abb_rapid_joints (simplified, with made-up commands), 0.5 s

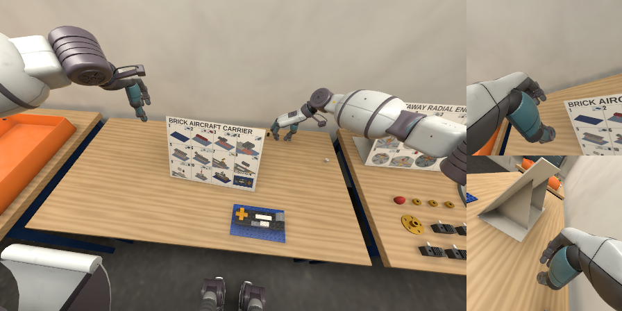R joints 87 41 -92 74 -64 53 113, 747 -171 95, -1 0 -100, 8 100 0, 22, tips 21 37 153, 30 79 154, 6 79 154. L joints 121 79 -108 129 54 -75 76, 588 386 350, 0 0 -100, -93 -36 0, 69, tips 21 -13 153, 30 -103 155, 6 -102 154. Torso joints 529. Base. Camera 149 9 735, 58 7 -81, 12 -99 0
T_ROB_R: MoveAbsJ [86.6,41.3,-92.0,74.4,-64.1,53.0,112.9], v10, fine, tool0;
T_ROB_R: g_MoveTo 21.6;
T_ROB_R: Set_thumb [20.9,37.2,153.3];
T_ROB_R: Set_index [29.8,79.2,154.3];
T_ROB_R: Set_middle [6.3,79.1,154.0];
T_ROB_L: MoveAbsJ [121.0,79.0,-108.2,128.8,54.5,-75.0,76.3], v10, fine, tool0;
T_ROB_L: g_MoveTo 68.6;
T_ROB_L: Set_thumb [21.3,-13.2,153.2];
T_ROB_L: Set_index [30.0,-102.6,154.7];
T_ROB_L: Set_middle [5.7,-102.0,154.4];
Set_torso [529.1];
Set_base [0.0,0.0,0.0];

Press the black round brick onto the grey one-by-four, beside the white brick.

T_ROB_R: MoveAbsJ [86.8,30.4,-93.6,59.4,-65.0,45.7,121.9], v300, fine, tool0;
T_ROB_R: g_MoveTo 22.0;
T_ROB_R: Set_thumb [20.8,37.3,153.3];
T_ROB_R: Set_middle [6.3,79.8,154.0];
T_ROB_L: MoveAbsJ [121.1,79.1,-108.0,128.9,54.6,-75.1,76.2], v10, fine, tool0;
T_ROB_L: g_MoveTo 68.3;
T_ROB_L: Set_thumb [21.5,-13.5,153.2];
T_ROB_L: Set_middle [5.7,-101.7,154.4];
Set_torso [528.2];
Set_base [0.1,0.2,0.0];
